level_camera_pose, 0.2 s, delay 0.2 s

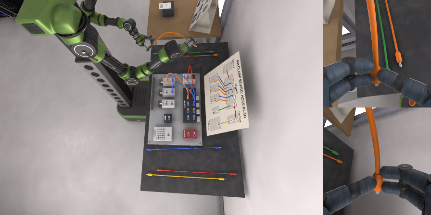R 105 865 737, 68 30 67, 33 -94 9, 4, tips 0 -9 128, 12 12 131, -12 12 132. L -194 1071 929, 70 71 11, -22 37 -90, 4, tips 0 9 128, 12 -12 131, -12 -13 132. Base. Camera 2014, -11 94 33, 99 11 0
R526716434568530567533406509004t500500500i500500500m500500500 L451768482570571511478537410004t500500500i500500500m500500500 B500500500

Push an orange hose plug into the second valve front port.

R526716433568530567533406509000t500508496i500492496m500491495 L451767481570571512478537410000t500492496i500507496m500510494 B496411500
